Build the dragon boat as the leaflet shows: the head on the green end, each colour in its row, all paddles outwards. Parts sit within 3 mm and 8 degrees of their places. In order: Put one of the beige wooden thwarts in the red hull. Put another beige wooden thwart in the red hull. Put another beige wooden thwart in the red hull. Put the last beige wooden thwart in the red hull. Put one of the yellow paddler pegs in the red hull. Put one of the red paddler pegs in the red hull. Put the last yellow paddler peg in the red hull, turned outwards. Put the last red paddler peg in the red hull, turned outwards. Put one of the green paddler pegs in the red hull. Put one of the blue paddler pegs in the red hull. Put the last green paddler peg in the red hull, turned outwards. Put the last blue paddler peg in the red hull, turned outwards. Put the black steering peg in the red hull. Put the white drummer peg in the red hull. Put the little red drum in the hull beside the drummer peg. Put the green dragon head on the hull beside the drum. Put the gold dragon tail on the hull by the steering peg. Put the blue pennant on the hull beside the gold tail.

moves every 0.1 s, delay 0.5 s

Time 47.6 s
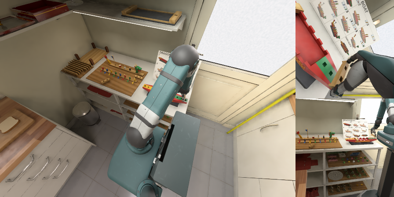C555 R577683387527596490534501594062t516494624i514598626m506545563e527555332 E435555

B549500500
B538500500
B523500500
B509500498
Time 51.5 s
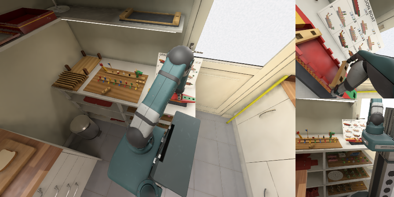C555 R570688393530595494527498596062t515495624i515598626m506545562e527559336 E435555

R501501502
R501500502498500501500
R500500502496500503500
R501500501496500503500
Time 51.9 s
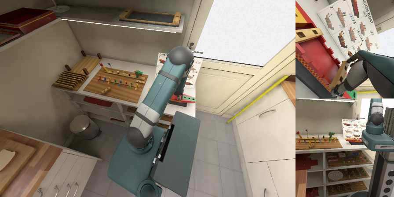C555 R570690392532595497526495596062t515495624i515598626m506545562e528560337 E435555

R501501501497500502500
R501501501498500502500
R500501500
R501501499
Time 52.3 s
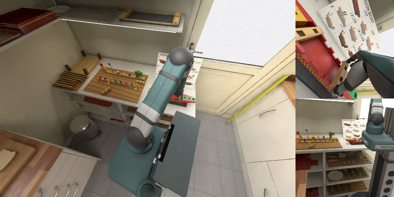C555 R570690393531595495526497596062t515495624i515598626m506545562e528560337 E435555

R502501499
R503501499500501500500
hold
R501501499t499519502i501483503
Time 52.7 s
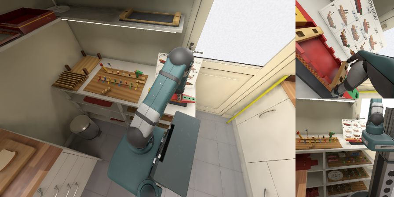C555 R570691393528596491526502596062t515495624i515598626m506545562e528560337 E435555

R501502499
R500503500
R499503500
R499503500
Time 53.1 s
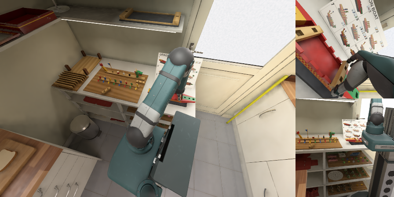C555 R571691393528596491527502596062t516495624i515598626m506545562e528561337 E435555

R498502501500499500500
R497503501
R498503501
R498503500
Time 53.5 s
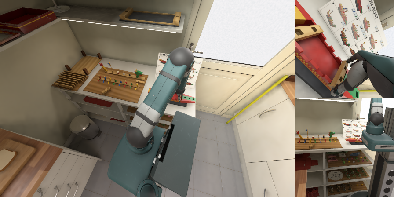C555 R571692393528596490527502596062t516495624i516599626m506545562e529561338 E435555

R498503501
R499504501
hold
R500502500
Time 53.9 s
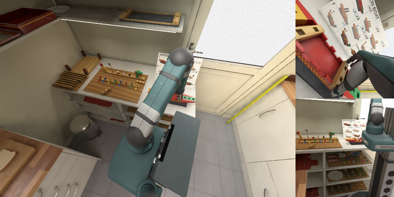C555 R570693393528596491527502596062t515495624i515599626m506545562e529562338 E435555

hold
hold
R500500500500500500500
hold
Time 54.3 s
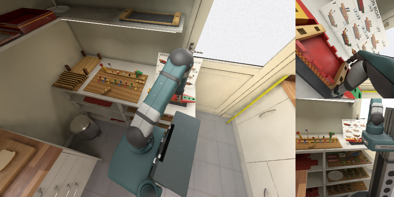C555 R570694393528596491527502596062t515495624i515599626m506545562e529563339 E435555

hold
hold
R500500500
hold
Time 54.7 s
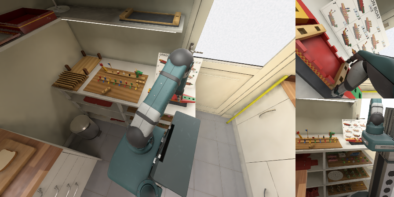C555 R570694393528596491526501596062t515495624i515599626m506545562e529563339 E435555

hold
hold
Rt499517502i501484503
Rt499507501i500493501
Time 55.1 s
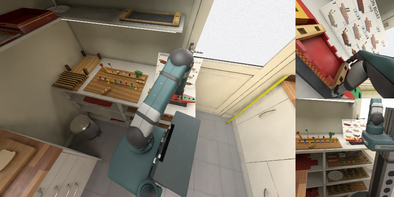C555 R570694393528596491527501596062t515495624i515599626m506545562e529562339 E435555

Rt500499500i500501500
Rt500497500i500502499
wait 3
R498496500
R496490501500499500500t500502501
